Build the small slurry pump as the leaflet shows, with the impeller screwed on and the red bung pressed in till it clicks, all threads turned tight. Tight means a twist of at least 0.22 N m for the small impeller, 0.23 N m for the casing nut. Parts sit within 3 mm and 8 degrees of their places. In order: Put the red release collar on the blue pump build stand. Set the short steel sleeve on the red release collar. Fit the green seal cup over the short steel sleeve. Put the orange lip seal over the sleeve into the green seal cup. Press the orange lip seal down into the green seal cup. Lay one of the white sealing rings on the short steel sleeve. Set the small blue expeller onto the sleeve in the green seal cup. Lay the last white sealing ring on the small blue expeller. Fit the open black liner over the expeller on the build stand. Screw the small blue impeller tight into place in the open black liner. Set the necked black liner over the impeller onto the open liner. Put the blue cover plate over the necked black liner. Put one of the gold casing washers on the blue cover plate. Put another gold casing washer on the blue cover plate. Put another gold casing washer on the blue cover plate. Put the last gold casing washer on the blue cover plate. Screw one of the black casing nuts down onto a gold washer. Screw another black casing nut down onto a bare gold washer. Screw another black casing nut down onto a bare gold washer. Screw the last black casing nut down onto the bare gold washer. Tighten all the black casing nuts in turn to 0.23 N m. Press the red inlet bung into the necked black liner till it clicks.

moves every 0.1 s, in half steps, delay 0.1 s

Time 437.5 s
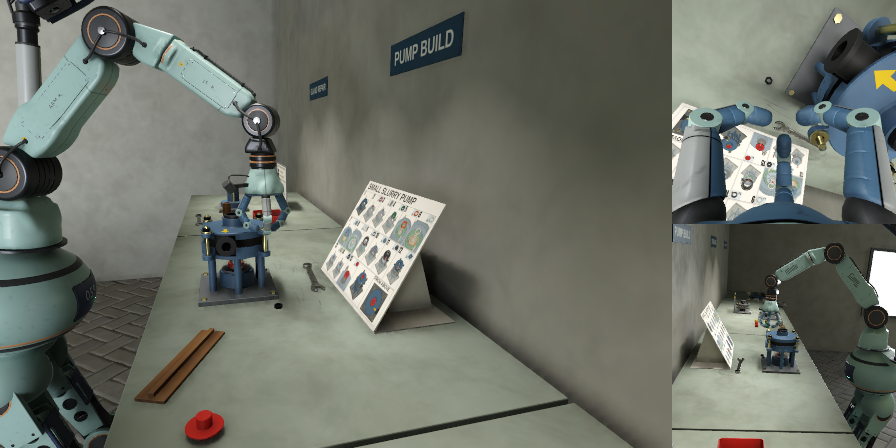C513 R460561482500600500467500594030t500477632i520512632m481511632e386456484

R529584478499500498500
R524596480
R516596486
R509588491
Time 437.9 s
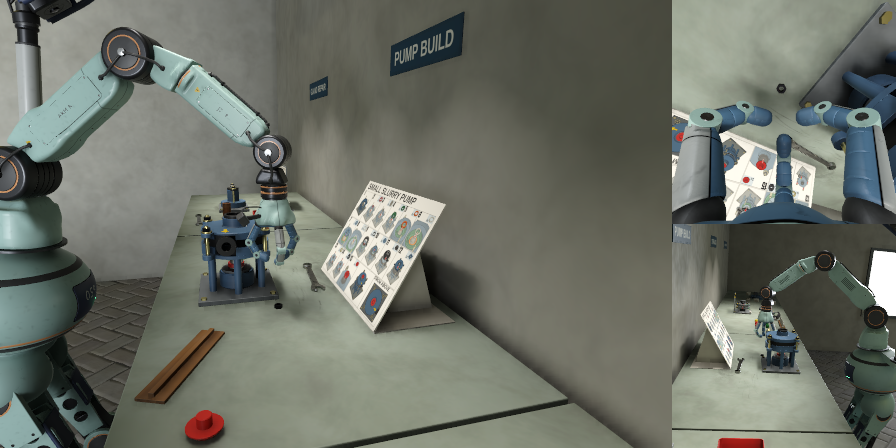C513 R466581477500600500466500594030t500477632i520512632m481511632e397468482

R505568496
R502550499
R500532500
R500518500
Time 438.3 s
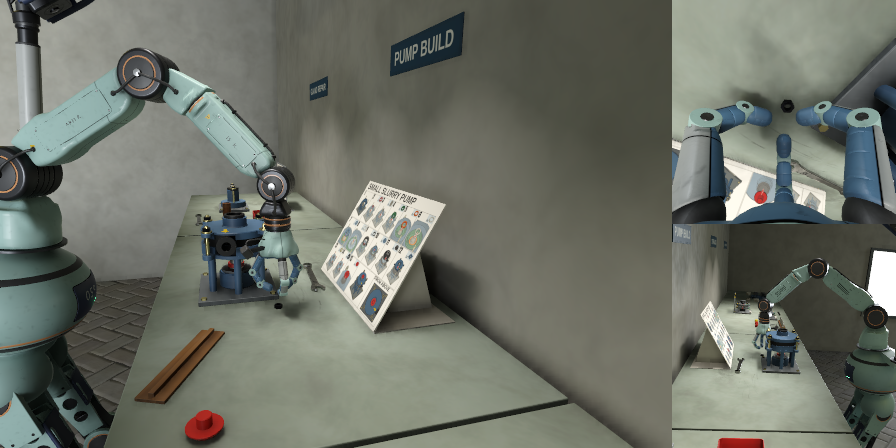C513 R467594476500600500466500594030t500477632i520512632m481511632e401474481

hold
hold
hold
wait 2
R497508504500502500500
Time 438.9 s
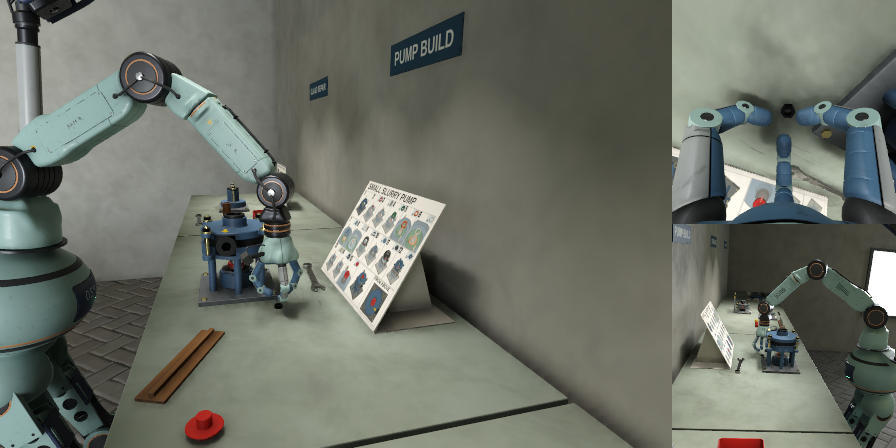C513 R467596476500600500466500594030t500477632i520512632m481511632e401475481

R494518505500504500500
R495530503500504500500
R498534501500504500500
R500528500500504500500
